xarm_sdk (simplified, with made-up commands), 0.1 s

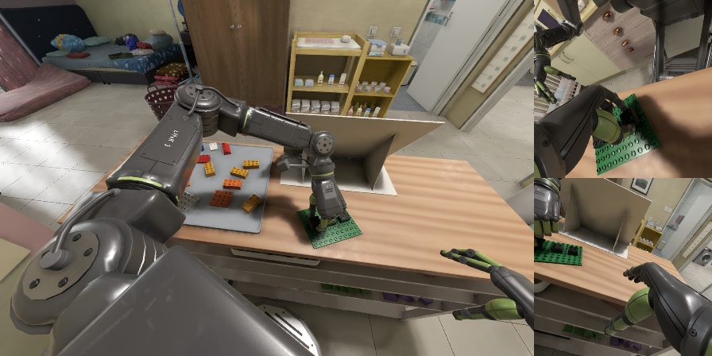R 392 -242 72, 15 39 -91, 91 31 28, 96, tips 15 -12 123, 21 106 124, 4 106 125, -13 107 122, -28 104 102. L 392 66 40, 1 0 -100, 65 76 1, 14, tips 20 -26 124, 20 -66 126, 7 -45 63, -11 -43 56, -22 -42 51. Base. Head 33 47. Camera 88 43 509, 57 38 -73, 55 -84 0
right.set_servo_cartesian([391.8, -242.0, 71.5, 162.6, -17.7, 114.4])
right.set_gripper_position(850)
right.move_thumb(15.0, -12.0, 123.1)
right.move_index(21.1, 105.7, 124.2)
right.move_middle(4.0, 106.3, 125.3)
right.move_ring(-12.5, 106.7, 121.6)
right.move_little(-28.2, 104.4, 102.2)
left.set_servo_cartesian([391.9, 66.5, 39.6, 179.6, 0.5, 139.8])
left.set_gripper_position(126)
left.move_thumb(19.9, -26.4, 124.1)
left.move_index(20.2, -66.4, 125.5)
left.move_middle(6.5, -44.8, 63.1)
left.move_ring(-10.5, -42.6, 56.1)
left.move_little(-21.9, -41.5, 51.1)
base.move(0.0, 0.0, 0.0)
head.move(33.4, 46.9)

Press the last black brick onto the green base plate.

right.set_servo_cartesian([391.8, -242.0, 71.5, 162.6, -17.6, 114.4])
left.set_servo_cartesian([391.7, 66.5, 39.6, 179.5, 0.5, 139.7])
left.set_gripper_position(0)
left.move_thumb(23.3, -56.6, 113.0)
left.move_index(20.2, -36.8, 112.4)
left.move_middle(6.6, -44.6, 63.5)
left.move_ring(-10.6, -42.5, 55.8)
left.move_little(-21.4, -41.5, 50.9)
